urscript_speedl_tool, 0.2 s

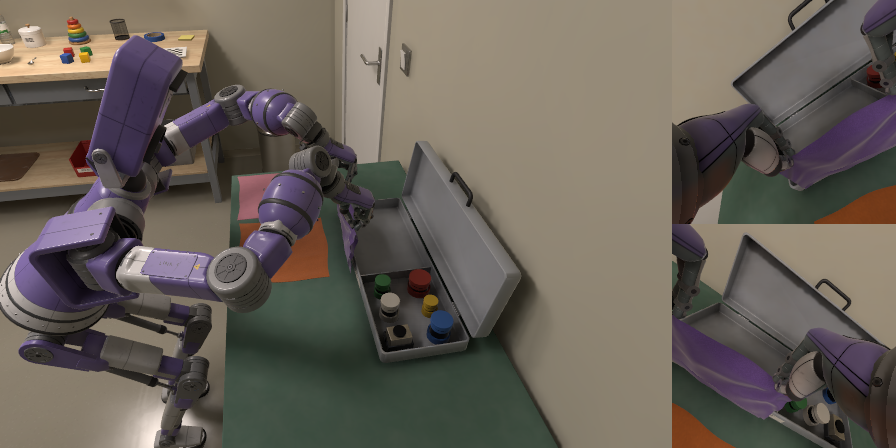R 52 655 789, 3 100 1, 98 -3 18, 0, tips 16 39 123, 23 47 125, 7 46 125, -10 43 56. L 20 656 968, 3 100 1, -98 3 -17, 0, tips 16 -39 124, 24 -50 126, 6 -50 124, -10 -43 56. Base. Camera 1613, 0 64 77, 100 0 0

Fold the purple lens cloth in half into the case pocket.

speedl(in_tool([0.000, 0.000, 0.000, 0.00, 0.00, 0.00]), a=5) # right
rq_move(255) # right
set_thumb([0.000, 0.000, 0.000]) # right
set_index([0.000, 0.000, 0.000]) # right
set_middle([0.000, 0.000, 0.000]) # right
set_ring([0.000, 0.000, 0.000]) # right
speedl(in_tool([0.000, 0.000, 0.000, 0.00, 0.00, 0.00]), a=5) # left
rq_move(255) # left
set_thumb([0.000, 0.000, 0.000]) # left
set_index([0.000, 0.000, 0.000]) # left
set_middle([0.000, 0.000, 0.000]) # left
set_ring([0.000, 0.000, 0.000]) # left
set_base([0.000, 0.000, 0.00])
